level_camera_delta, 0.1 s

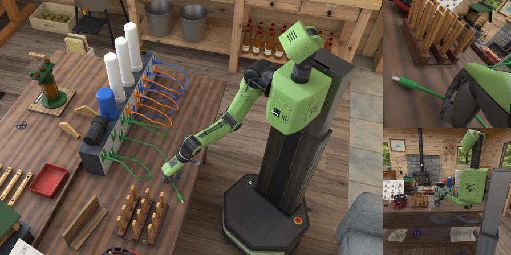R -92 1524 958, -4 100 -5, -91 -6 -42, 0, tips 18 36 107, 19 52 108, 7 45 62, -10 43 56. Base. Camera 2345, 0 76 65, 100 0 0

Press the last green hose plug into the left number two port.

R503515489503497496500t500507497i501494497m500499501r500500500 B500500500
